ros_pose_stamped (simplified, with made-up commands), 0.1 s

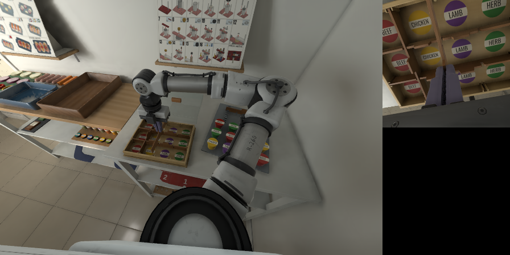R 608 172 97, -1 0 -100, -13 -99 0, 3. Base. Camera 248 5 534, 65 4 -76, 6 -100 0
pose: {position: {x: 0.6083, y: 0.1718, z: 0.0974}, orientation: {x: -0.998, y: 0.064, z: 0.006, w: 0.001}}
gripper: {position: 0.0028}
base: {forward: 0.0000, left: 0.0000, turn_left: 0.000}

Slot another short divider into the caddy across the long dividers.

pose: {position: {x: 0.6086, y: 0.1718, z: 0.0914}, orientation: {x: -0.998, y: 0.064, z: 0.015, w: -0.001}}
gripper: {position: 0.0000}
